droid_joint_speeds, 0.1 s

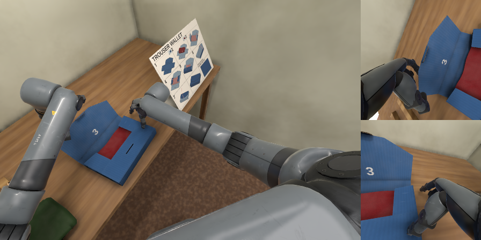R joints 33 14 -38 73 31 -54 33, 635 0 47, -16 30 -94, 97 23 -10, 67, tips 17 -10 121, 29 103 124, 6 44 75, -13 40 66. L joints 27 25 -23 92 14 -105 39, 569 257 141, -42 12 -90, -87 -33 37, 30, tips 17 -15 108, 27 -78 109, 6 -44 75, -13 -41 67. Torso joints 744. Base. Camera 118 -25 689, 55 -20 -81, -34 -94 0

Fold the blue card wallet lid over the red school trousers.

[0.00, 0.00, 0.00, 0.01, 0.00, 0.00, 0.00, 0.33, 0.000, 0.000, 0.000, 0.000, 0.000, 0.000, 0.000, 0.000, 0.000, 0.000, 0.000, 0.000, -0.41, -0.09, -0.26, 0.82, -0.48, -0.20, 0.37, 0.70, 0.000, 0.000, 0.000, 0.000, 0.000, 0.000, 0.000, 0.000, 0.000, 0.000, 0.000, 0.000, 0.000, 0.000, 0.000, 0.00]
